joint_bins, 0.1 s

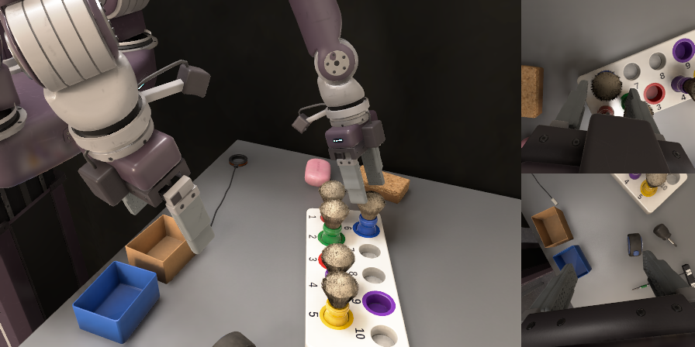R joints 24 -1 36 115 34 35 62, 347 -238 242, 12 29 -95, 91 -41 -1, 94. L joints -11 47 17 89 23 7 -34, 558 77 115, 34 -12 -93, -38 -93 -2, 57. Torso joints 870. Camera 550 -590 545, -22 82 -53, 97 26 0

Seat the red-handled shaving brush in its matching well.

128 128 128 128 128 128 128 255 128 125 123 130 116 143 129 154 128
